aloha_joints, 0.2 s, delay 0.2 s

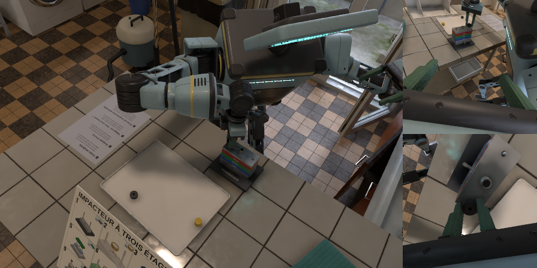R joints 142 50 -91 131 -68 92 -4, 357 -186 133, 0 1 -100, 100 -7 0, 25. L joints 60 64 19 123 -40 92 -25, 316 283 286, 5 -89 -45, -100 -4 -3, 110. Torso joints 390. Base. Camera 949 -439 950, -60 15 -78, 16 98 6
[1.051, 1.118, 0.340, 2.142, -0.700, 1.599, -0.441, 1.00, 2.475, 0.869, -1.591, 2.290, -1.179, 1.611, -0.078, 0.22, 0.390, 0.000, 0.000, 0.000]

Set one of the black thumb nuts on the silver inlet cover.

[1.057, 1.121, 0.335, 2.142, -0.699, 1.597, -0.441, 1.00, 2.564, 0.872, -1.689, 2.295, -1.160, 1.554, 0.795, 0.15, 0.389, 0.000, 0.000, 0.000]
